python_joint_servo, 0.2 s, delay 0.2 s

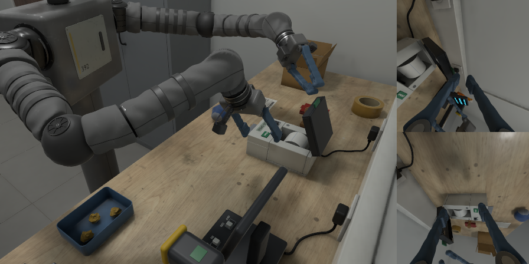R joints 76 32 -66 85 -129 88 127, 680 -84 174, 34 41 -85, -93 28 -24, 80. L joints 80 29 -69 67 -95 48 -127, 797 57 265, 56 -70 -45, 28 -35 89, 17. Camera 733 -728 617, -28 77 -58, 94 34 -1
right.servo_j([1.332, 0.553, -1.144, 1.488, -2.248, 1.528, 2.211])
right.gripper.move(0.080)
left.servo_j([1.398, 0.506, -1.206, 1.171, -1.654, 0.830, -2.212])
left.gripper.move(0.017)

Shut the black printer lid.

left.servo_j([1.543, 0.280, -1.347, 0.764, -1.640, 1.148, -2.469])
